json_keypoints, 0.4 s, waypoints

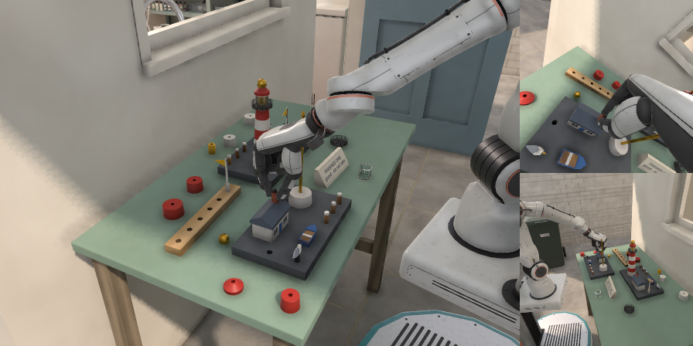R 456 292 119, 6 1 -100, 98 18 6, 0, tips 22 53 176, 23 81 178, 10 64 89, -15 61 79, -31 60 72. Base. Camera -68 939 666, 57 -64 -51, -76 -65 -2
{"arm": {"points": [448.7, 290.5, 238.9, 445.7, 290.0, 118.5, 465.4, 293.5, 119.7], "thumb": [21.7, 52.8, 175.9], "index": [23.0, 80.7, 177.6], "middle": [9.6, 63.8, 88.8], "ring": [-14.6, 61.1, 79.4], "little": [-31.3, 59.7, 72.5]}, "base": [0.0, 0.0, 0.000]}

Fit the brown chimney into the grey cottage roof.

{"arm": {"points": [448.9, 290.3, 229.6, 445.0, 289.8, 109.2, 465.2, 293.6, 110.3], "thumb": [23.4, 64.2, 172.2], "index": [24.5, 70.2, 174.7], "middle": [9.5, 63.7, 88.6], "ring": [-15.0, 61.7, 79.0], "little": [-30.2, 58.7, 72.9]}, "base": [0.4, 0.5, 0.000]}
